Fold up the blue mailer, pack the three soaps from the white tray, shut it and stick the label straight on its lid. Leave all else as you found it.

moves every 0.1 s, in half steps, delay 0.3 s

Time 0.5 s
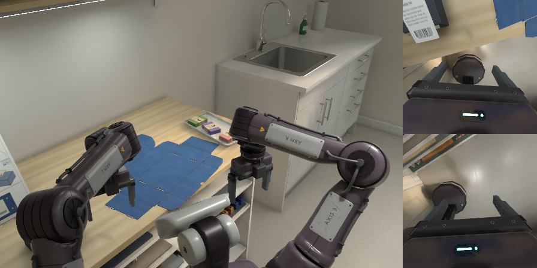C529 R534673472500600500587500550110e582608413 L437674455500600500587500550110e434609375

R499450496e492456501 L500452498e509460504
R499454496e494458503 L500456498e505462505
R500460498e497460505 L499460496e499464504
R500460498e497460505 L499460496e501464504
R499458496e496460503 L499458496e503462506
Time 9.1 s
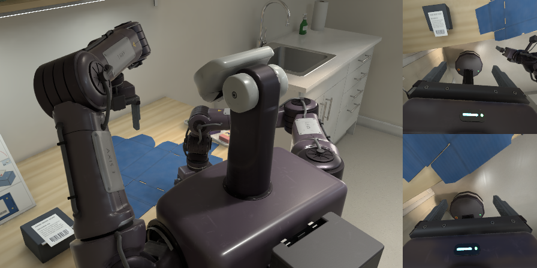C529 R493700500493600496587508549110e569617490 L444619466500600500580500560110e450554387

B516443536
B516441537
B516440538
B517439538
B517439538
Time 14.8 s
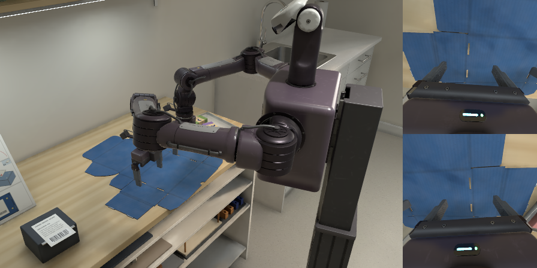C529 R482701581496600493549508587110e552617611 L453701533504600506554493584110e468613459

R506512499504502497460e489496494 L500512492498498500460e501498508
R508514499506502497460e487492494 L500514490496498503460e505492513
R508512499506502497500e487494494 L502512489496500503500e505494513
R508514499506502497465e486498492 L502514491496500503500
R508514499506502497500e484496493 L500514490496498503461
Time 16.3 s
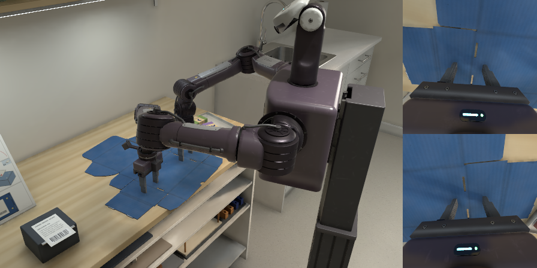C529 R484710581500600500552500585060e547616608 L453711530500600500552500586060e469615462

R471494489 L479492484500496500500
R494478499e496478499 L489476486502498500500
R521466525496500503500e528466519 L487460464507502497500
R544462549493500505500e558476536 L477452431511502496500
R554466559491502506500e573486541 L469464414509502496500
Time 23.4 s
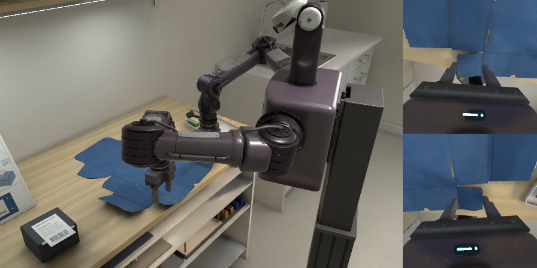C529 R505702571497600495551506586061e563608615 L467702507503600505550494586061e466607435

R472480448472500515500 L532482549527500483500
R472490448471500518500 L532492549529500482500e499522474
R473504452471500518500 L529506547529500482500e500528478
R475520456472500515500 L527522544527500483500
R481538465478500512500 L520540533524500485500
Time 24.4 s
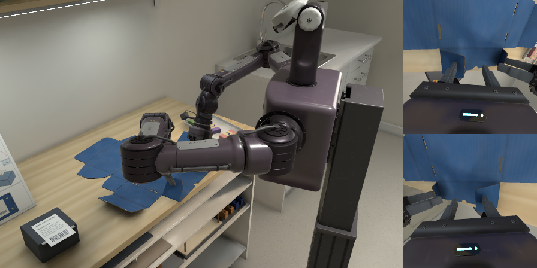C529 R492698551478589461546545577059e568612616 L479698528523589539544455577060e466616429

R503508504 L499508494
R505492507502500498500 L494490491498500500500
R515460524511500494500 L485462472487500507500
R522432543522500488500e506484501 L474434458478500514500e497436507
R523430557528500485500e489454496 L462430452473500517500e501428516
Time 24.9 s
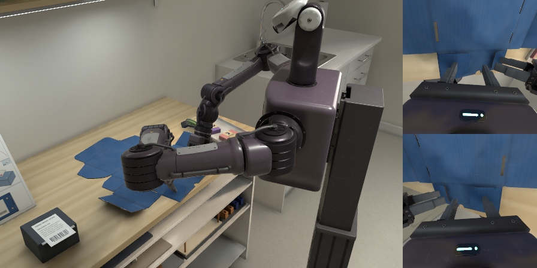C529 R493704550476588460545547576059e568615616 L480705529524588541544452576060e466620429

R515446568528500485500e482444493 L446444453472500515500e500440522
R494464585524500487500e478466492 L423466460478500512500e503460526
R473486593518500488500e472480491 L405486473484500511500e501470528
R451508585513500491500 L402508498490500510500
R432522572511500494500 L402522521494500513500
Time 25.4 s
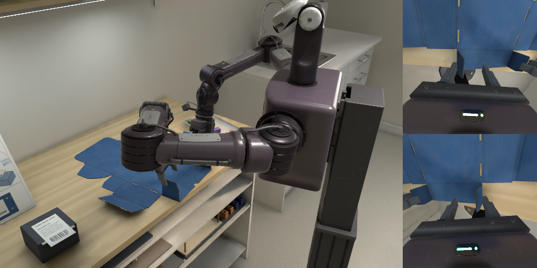C529 R497691563486596477549527583059e569607616 L471691519514596523548473583060e466606430

R425530565509498494500 L406528532497500517500
R425530563509500496500 L407530534497498517500
R424532559509500496500e417504461 L409534536499498515500e508518582
R425536555e416510455 L413538537500500512500
R431548546504500499500 L425548535500500508500
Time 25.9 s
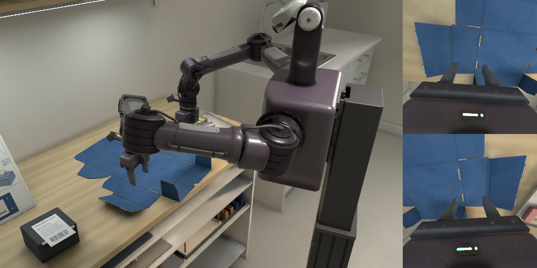C529 R482693586494599488550513586059e556604612 L444693520502599514550486585060e466604442

R444558535 L441558530
R465550519 L467550519
R489534504 L491534506
R504514497 L504518497
R505502495
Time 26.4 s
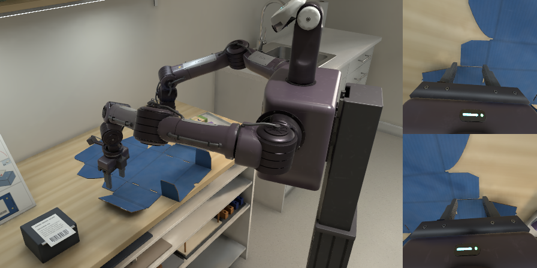C529 R463706600497600493551508586059e535610601 L421706530494599513551492586060e470613465

hold
hold
R495500487 L511504506
R492500479 L515502513
R492498481 L515500513
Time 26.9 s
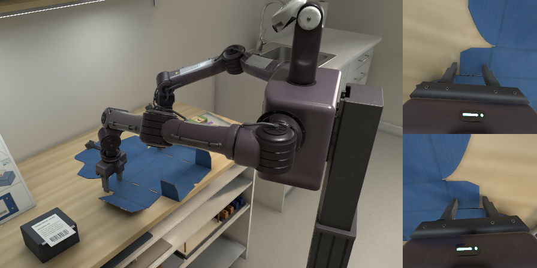C529 R461710601496600493551508586059e533612599 L420710531493599513551492586060e472616468

R498492488 L509494506
R498478488 L512480508
R495464485 L514466510
R492456479 L517458515
R491454473 L520458521
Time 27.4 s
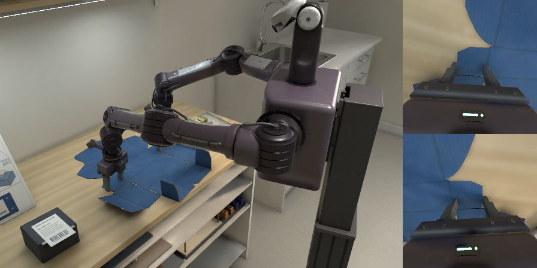C529 R460710600497600494551507586060e532612598 L420710533493599512550494586061e473616470

R485456466494498503500 L524458528507502497500
R482462461491500506500e492486491 L527462534509502494500
R477464455485500509500e500488498 L530468539515502491500
R477470452480498512500 L531472543522502488500
R474480448474498515500 L533482547527502483500
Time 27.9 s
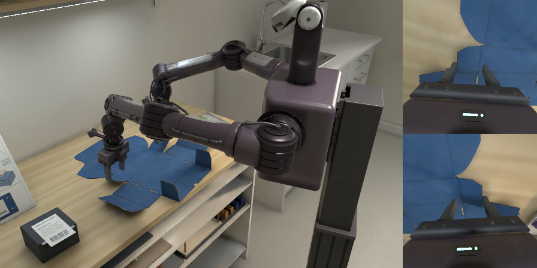C529 R459700597497600494551507586060e532608598 L422699536493599513550493586061e472611469

R473490446470500516500 L534492549529502482500
R474504450470500516500 L534506549529502482500e493520485
R477520454472500513500 L531522543527502483500e494530489
R483538463478500512500 L524540532522502486500
R489552474481500510500 L518554521516500489500
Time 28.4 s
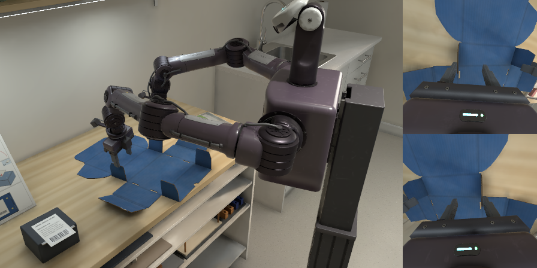C529 R452691585486596477549527583059e535607600 L429691547503595530550472582060e471610466

R490542481 L513542516511500494500
R500536488 L511538504
R505530493 L507530497
R506522499 L502522491502500500500
R507508503 L499508492
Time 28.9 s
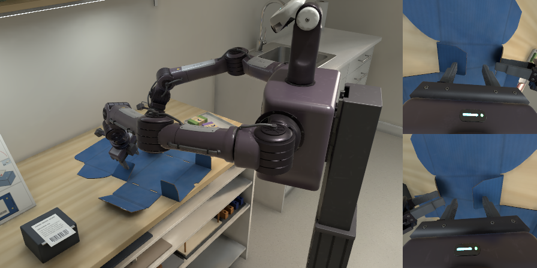C529 R446700577477589460545546576059e536616602 L434700556514588546547454575060e470618465

R508494509502500500500 L495494487498500502500
R517480525515500491500 L486482468485500509500
R530472541528500485500 L478472451474498515500
R540476539530500484500e490458490 L484476440470498516500
R553486531528500485500 L498486435472498515500
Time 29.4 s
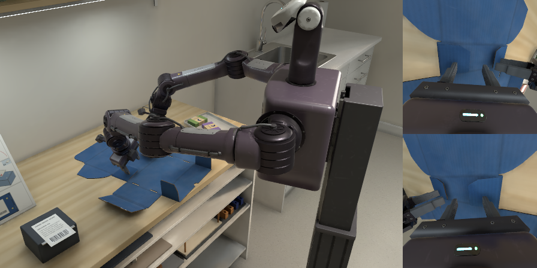C529 R447704578476589460545546576059e537618602 L434704555513588546547453575060e471621465

R562488504524500485500 L526490442476498515500e494468479
R565490477520500488540 L551486449480502514530
R550506462519500490540 L562474453483524519500
R532522455517500491540 L563464455485546527500
R524530453516500489540 L560462454488556531500
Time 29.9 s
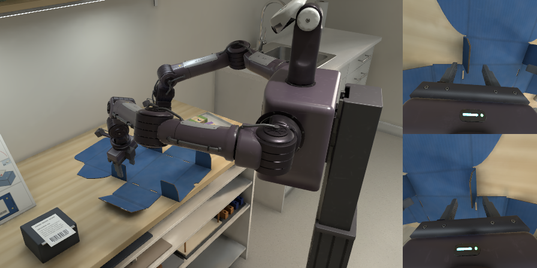C529 R459699586490598483550520585059e538608603 L432699541499597523550480584060e469611461

R520532457515500491538 L559464456488558531500e503448465
R513528473509500494500 L559466458488558531500e507450472
R506526491 L562472460488558533500e508460476
R504524497 L560480464490556534500e508466478
R502524500 L558484464490556534500e509468482
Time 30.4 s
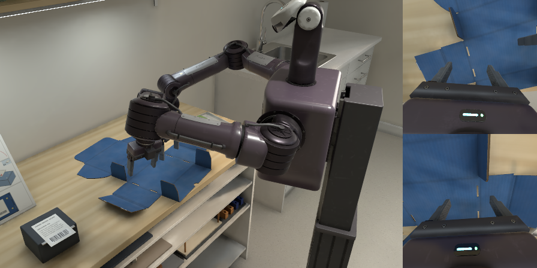C529 R468705575499600499551501586099e534609600 L448691528481597515581507558090e468598449

R500522500 L558484464490556534500e509470484
R502524500 L556486465490556534500e510474490
R502526500 L543498471486552533500
L531510482482546532500
L526522487483540528500
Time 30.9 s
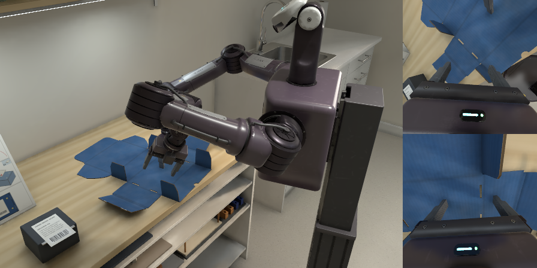C529 R469710574500600500551500586109e532611598 L465685518459588523591541507090e470587442

L522532488486534523500
L511542492493520516500
L500546498e495528529
L496532501
hold
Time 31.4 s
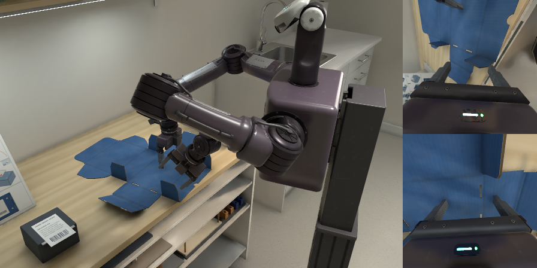C529 R469711574500600500551500586109e532612598 L475688512446578532569562464090e472586449

L498500500
hold
L496498503
L483494507497500494500
L467490510491500487500
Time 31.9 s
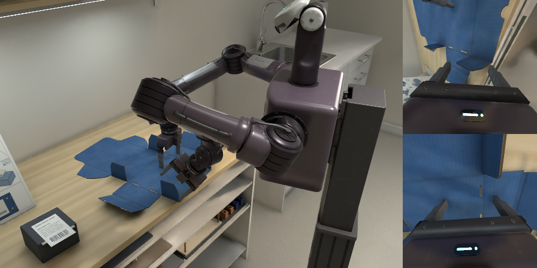C529 R469711574500600500551500586109e532612598 L474695512445577533566564461090e471590453

L462484513488500482500
L465480519488500478500
L462480524488500478500
L460484524488500480500e503488493
L458488524488500480500e503492506
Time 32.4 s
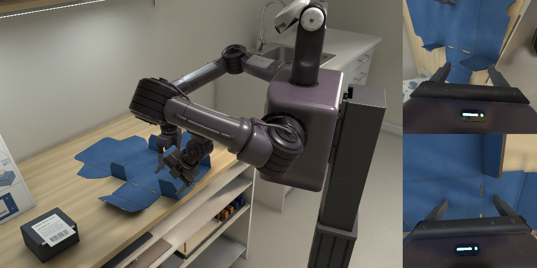C529 R469710574500600500551500586109e532612598 L469693514452583528572556458090e471587446

L458492526488500480500
L456500527490500480500
L454506527490498480500
L454514525488498482500
R508526499500496500500 L458522524489500484500
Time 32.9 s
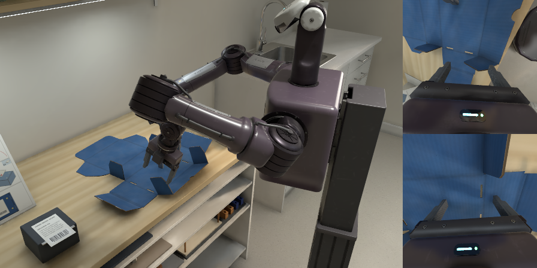C529 R468710574499600500552500585109e532612598 L460688519472595516581532451091e472585445

R507526497509498513500 L460530524491500483500
R507524495515498526500 L461536522491500485500
R507524495518498531500 L463542519494500489500
R507524495518498531500e524504518 L467546517495500495500
R507524495518498531500e519508515 L481542508498500500500
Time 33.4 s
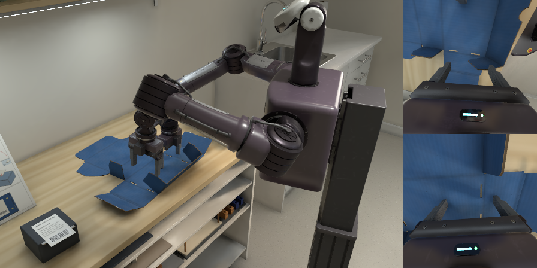C529 R468710574495600503552500585109e533612599 L450689526494600504586507450090e472589457

R507524495515498528500e519522515 L494530501
R507524495509498515500e510526510 L481506508506500511500
L457488520512500520500
R511526494 L435486535515500526500
L427496542515500526500
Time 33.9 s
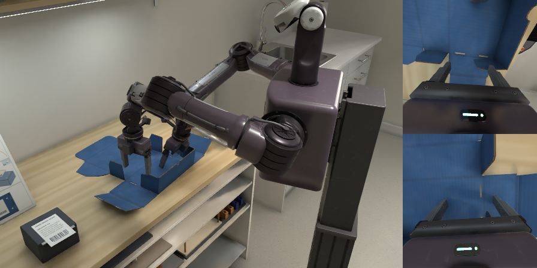C529 R468709574466592520551500586110e540612605 L443692530502600499586497449090e474595469

L429520542512500522500
L438540536509500517500e504562534
L463558521506500511500e503572528
L490566502
L518538488
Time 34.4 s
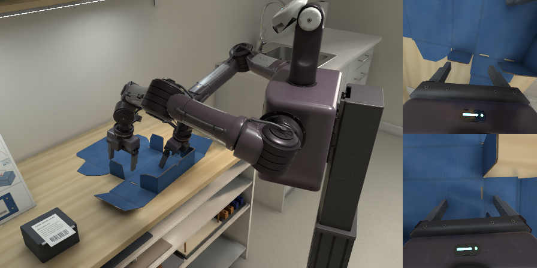C529 R468709574464591521550500587109e541612605 L426692540484598509585519450090e475598472

L534498477500500500500
L546478473497500493500
L546470473493500487500
R508526500503504506500 L546468475491502483500
L550470472488502480500
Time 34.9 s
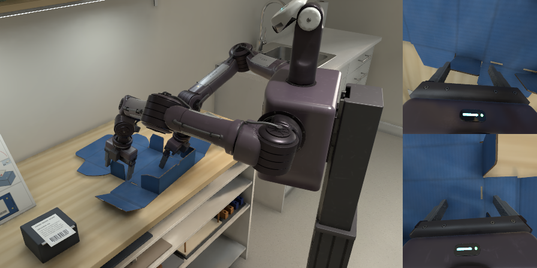C529 R468709573465591520550500587110e541612605 L424702541479597512584525451091e473606471

L555480469486500478500
L559490466485500476500
L562502464485502474500
L560512462485502474493e507494513
L551524468486500480500
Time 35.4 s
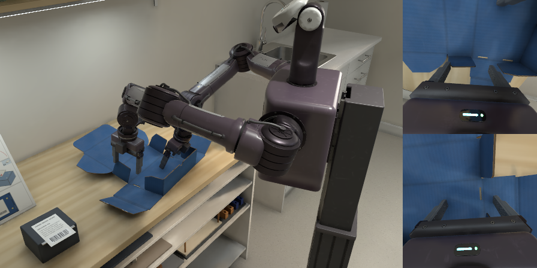C529 R469709572464591520549500587110e541612605 L434692535490599506586511450091e473599467

L536532475489500486482
L523538481494500491500
L514542487497500494500
L508544488497500496500
L506546491495500497500
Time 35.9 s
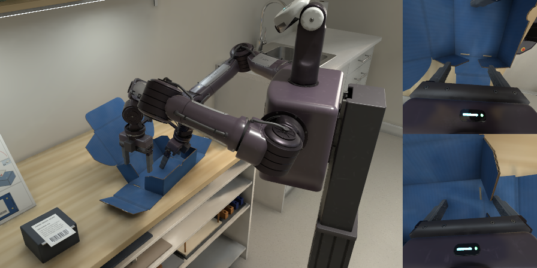C529 R469709573464591521549500587110e541612605 L445689529501600500586500450083e473595464

L506544491495500495500
hold
hold
hold
L502524491492500489518
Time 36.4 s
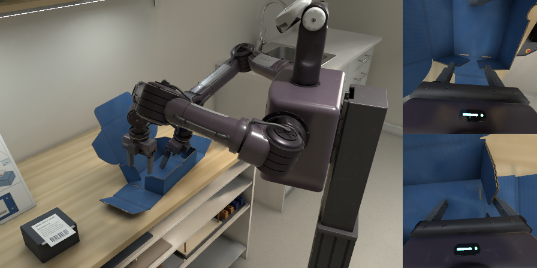C529 R469709573464591521549500587110e541613605 L446690528495600504586506450072e471595460

L499502494
L479478506495500497500
L467458519501500504500
L478462514
hold
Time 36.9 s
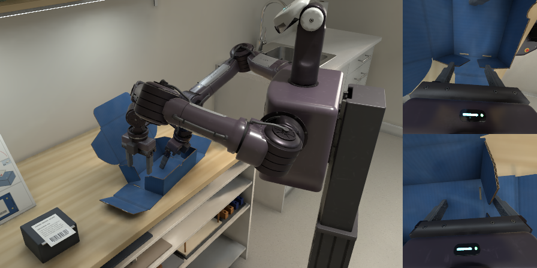C529 R469709573464591520549500587110e541613605 L445689528497600502586504450073e471595460

L502500498500500500500
hold
hold
L500500500
hold
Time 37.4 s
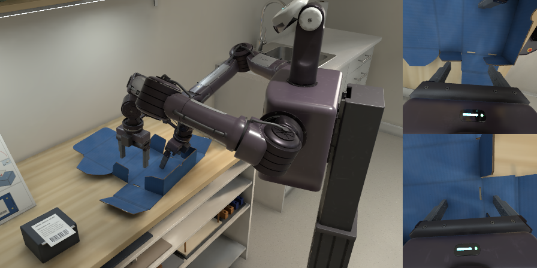C529 R469709573464591520549500587110e541612605 L441684530494600503586507450090e473592462

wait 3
L500502500
hold
L500502500
L500502500
hold
hold
L469514518506500509510
L435530535512500518500
L430544538512500520500
L439554534509500517500
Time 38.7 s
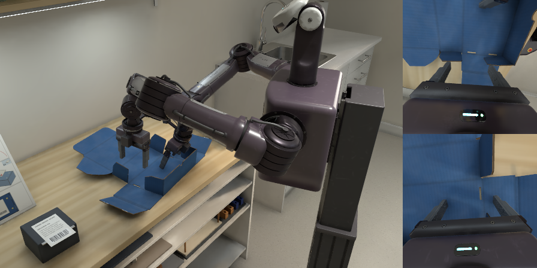C529 R469709573464591520550500587110e541612605 L440684531494600503586507450090e473592463

L459566522506500511500
L481572510e505546526
L506550497
L524516487
L529490480
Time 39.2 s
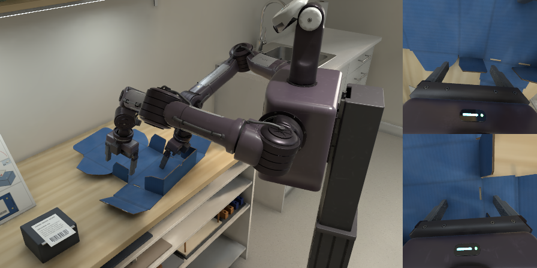C529 R469709573464591520550500587110e541612605 L425697539481597512584523451100e473603469

L529474480500500498500
L531468482495500493500
L535470481491500485495
L537474481490500481500
L535478479488500482490
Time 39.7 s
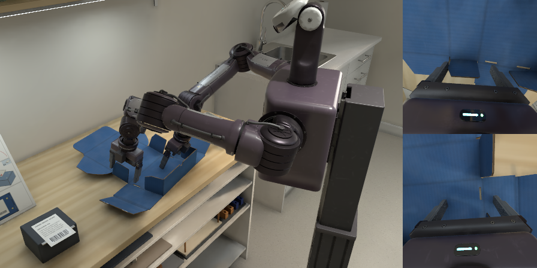C529 R469709573464591520550500587110e541612605 L430700536480597512584523451100e471602465

L536484477488500482500
L540492476488500482500
L542498476488500482500
L542504476490500481493
L535510479493500485500
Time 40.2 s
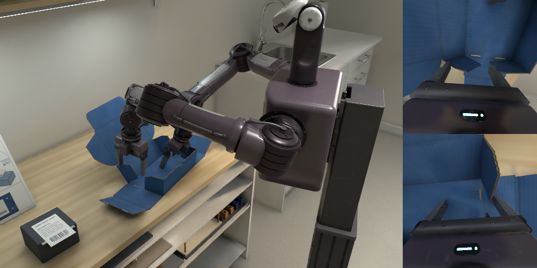C529 R469709573464591520550500587110e541612605 L438692532493600504586508450091e472597464

L523516483495500493488
L514518489498500498500
L507518493500500502500
L505522495503500504500
L505526495503500506500
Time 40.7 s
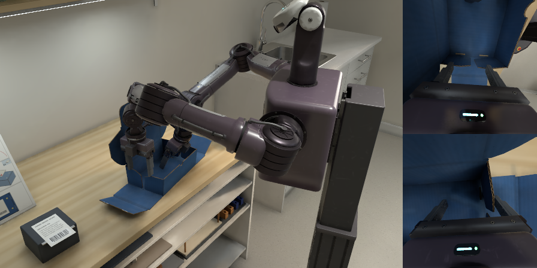C529 R469709573464591520550500587110e541612605 L447692527504600498586496450072e472597463

hold
hold
R510502500500504500500
R514478499497504494460
R518444507494502491460
